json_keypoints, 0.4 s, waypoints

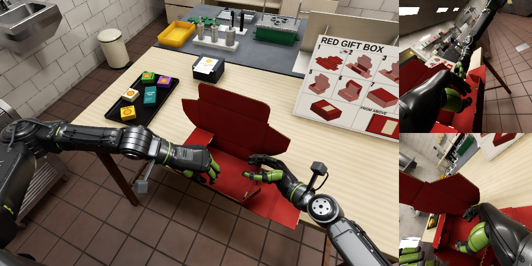R 516 -113 952, -9 98 -18, 93 1 -38, 56, tips 15 11 124, 24 83 125, 6 81 125, -10 41 66, -21 40 60. L 421 -18 971, 15 -28 -95, -35 88 -32, 8, tips 15 -35 124, 24 -58 126, 6 -59 126, -10 -40 67, -21 -39 60. Base. Camera 143 -159 1549, 56 31 -77, 42 -91 -5
{"right": {"points": [526.7, -231.0, 972.9, 480.8, -113.9, 966.1, 551.6, -112.8, 937.2], "thumb": [15.0, 10.6, 124.3], "index": [23.6, 82.8, 125.3], "middle": [5.6, 81.4, 125.1], "ring": [-9.6, 40.7, 65.8], "little": [-21.2, 39.5, 59.7]}, "left": {"points": [402.0, 15.4, 1084.5, 415.7, -5.8, 966.3, 425.5, -30.5, 975.2], "thumb": [15.5, -35.5, 124.3], "index": [23.7, -58.4, 125.7], "middle": [6.2, -58.6, 125.6], "ring": [-10.1, -39.9, 66.6], "little": [-21.2, -38.6, 59.8]}, "base": [0.0, 0.0, 0.000]}

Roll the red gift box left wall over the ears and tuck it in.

{"right": {"points": [527.2, -232.1, 954.6, 476.7, -115.6, 953.3, 551.8, -113.3, 916.9], "thumb": [15.1, 10.4, 124.3], "index": [23.4, 82.4, 125.3], "middle": [-3.4, 96.0, 123.9], "ring": [-10.0, 40.7, 64.5], "little": [-21.0, 39.6, 59.3]}, "left": {"points": [326.3, -0.3, 1056.9, 355.5, -40.2, 946.6, 369.1, -60.5, 961.3], "thumb": [15.3, -35.5, 124.3], "index": [23.8, -58.2, 125.8], "ring": [-10.3, -39.7, 67.3], "little": [-20.6, -39.8, 58.6]}, "base": [0.3, -0.2, -0.001]}
